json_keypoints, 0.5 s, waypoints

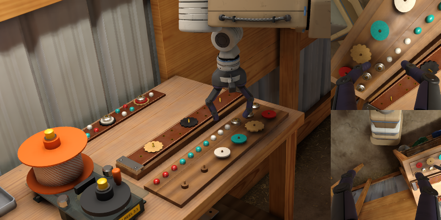R 284 16 304, 0 0 -100, 0 100 0, 126, tips 0 -74 146, 0 74 147. L 358 372 60, 0 1 -100, 35 94 1, 65, tips 0 41 146, 0 -41 147. Base. Camera -618 887 717, 83 -28 -49, -37 -92 -11
{"right": {"points": [284.4, 16.6, 423.6, 284.0, -56.8, 303.8, 284.0, 89.3, 303.5], "thumb": [0.0, -74.4, 146.1], "index": [0.0, 73.6, 146.7]}, "left": {"points": [357.3, 370.9, 180.1, 372.5, 411.5, 60.4, 342.7, 331.7, 59.8], "thumb": [0.0, 41.1, 145.9], "index": [0.0, -40.6, 146.6]}, "base": [0.0, 0.0, 0.000]}

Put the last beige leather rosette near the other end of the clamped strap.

{"right": {"points": [283.6, 17.3, 423.4, 283.8, -56.4, 303.7, 283.7, 89.7, 303.0]}, "left": {"points": [320.3, 317.2, 185.1, 333.7, 356.8, 64.9, 304.6, 277.4, 65.3], "thumb": [0.0, 40.7, 146.4], "index": [0.0, -40.6, 147.0]}}
